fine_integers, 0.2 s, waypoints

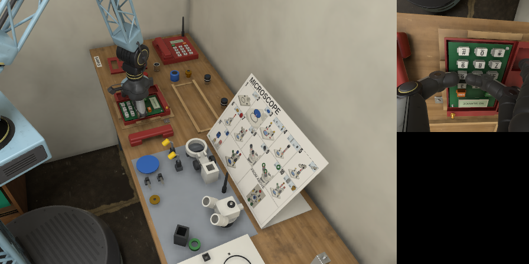R 564 10 38, 2 6 -100, 38 92 6, 9, tips 0 -18 158, 30 108 169, 0 14 160, -30 110 169. Base. Camera 21 -802 933, 51 46 -72, 70 -71 5
56401,1016,3816,6074,30729,925,950,0,-1834,15777,3034,10809,16887,0,1446,16047,-3034,10966,16906,0,0,0

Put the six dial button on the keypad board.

56416,1027,3764,6070,30714,927,0,0,-1618,15663,3034,10822,16875,0,1124,15893,-3034,11514,16436,0,0,-1
